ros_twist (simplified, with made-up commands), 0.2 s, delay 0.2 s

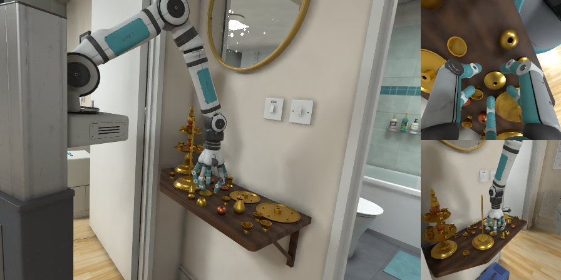R 449 -262 48, 0 0 -100, 34 94 0, 67, tips 0 -42 147, 39 -12 147, 24 34 147, -24 33 147, -40 -13 146. Base. Camera -397 -694 384, 87 46 -16, 48 -87 9

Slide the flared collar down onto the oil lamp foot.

twist: {linear: {x: 0.002, y: 0.003, z: -0.017}, angular: {x: 0.00, y: 0.00, z: -0.03}}
gripper: {position: 0.068}
thumb: {thumb_x: 0.000, thumb_y: 0.000, thumb_z: 0.000}
index: {index_x: 0.000, index_y: 0.000, index_z: 0.000}
middle: {middle_x: 0.000, middle_y: 0.000, middle_z: 0.000}
ring: {ring_x: 0.000, ring_y: 0.000, ring_z: 0.000}
little: {little_x: 0.000, little_y: 0.000, little_z: 0.000}
cmd_vel: {linear: {x: 0.000, y: 0.000}, angular: {z: 0.00}}
